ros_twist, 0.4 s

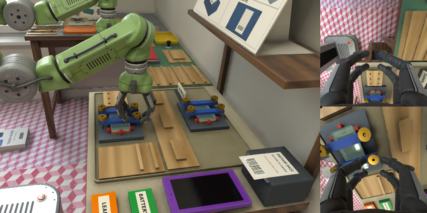R 553 -156 67, 0 0 -100, 96 -29 0, 32, tips 18 -24 146, 18 24 146, -18 23 146, -18 -23 146. L 500 217 121, 0 0 -100, 100 -4 0, 21, tips 19 19 147, 18 -18 146, -18 -18 146, -18 18 146. Base. Camera 461 -825 512, 21 83 -52, 98 -21 5

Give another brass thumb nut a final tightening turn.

right_twist: {linear: {x: 0.001, y: 0.013, z: 0.040}, angular: {x: 0.00, y: 0.00, z: 0.47}}
right_gripper: {position: 0.031}
right_thumb: {thumb_x: 0.000, thumb_y: 0.000, thumb_z: 0.000}
right_index: {index_x: 0.000, index_y: 0.000, index_z: 0.000}
right_middle: {middle_x: 0.000, middle_y: 0.000, middle_z: 0.000}
right_ring: {ring_x: 0.000, ring_y: 0.000, ring_z: 0.000}
left_twist: {linear: {x: 0.000, y: 0.000, z: 0.000}, angular: {x: 0.00, y: 0.00, z: 0.00}}
left_gripper: {position: 0.021}
left_thumb: {thumb_x: 0.000, thumb_y: 0.000, thumb_z: 0.000}
left_index: {index_x: 0.000, index_y: 0.000, index_z: 0.000}
left_middle: {middle_x: 0.000, middle_y: 0.000, middle_z: 0.000}
left_ring: {ring_x: 0.000, ring_y: 0.000, ring_z: 0.000}
cmd_vel: {linear: {x: 0.000, y: 0.000}, angular: {z: 0.000}}
